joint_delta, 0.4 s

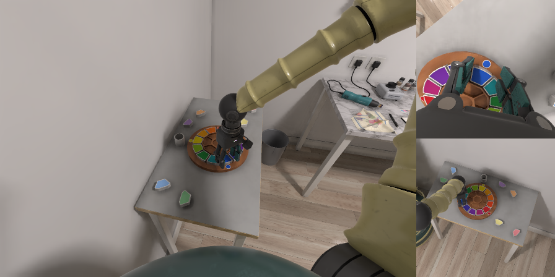R joints 143 39 23 133 -73 -46 -129, 536 -234 61, 0 0 -100, -22 98 0, 57. Torso joints 537. Base. Camera 128 -26 608, 68 -22 -70, -30 -95 0

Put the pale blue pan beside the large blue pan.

R494400535498557547797490 B500500500
